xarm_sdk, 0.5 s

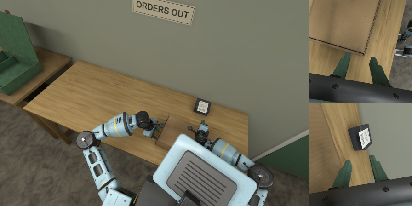R 700 -53 155, 90 -1 -44, 44 -1 90, 40. L 489 218 187, 19 -37 -91, -98 0 -21, 42. Base. Camera 70 129 1071, 58 17 -79, 36 -93 6
right.set_servo_cartesian([699.7, -52.6, 155.0, 115.8, -0.3, 89.4])
right.set_gripper_position(309)
left.set_servo_cartesian([489.5, 217.7, 187.4, -167.3, -21.4, -94.8])
left.set_gripper_position(326)
base.move(0.0, 0.0, 0.0)

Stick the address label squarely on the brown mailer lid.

right.set_servo_cartesian([701.1, -52.6, 154.1, 115.9, -0.3, 89.4])
left.set_servo_cartesian([491.0, 217.7, 186.7, -167.4, -21.4, -94.8])
base.move(81.9, 1.2, 0.5)
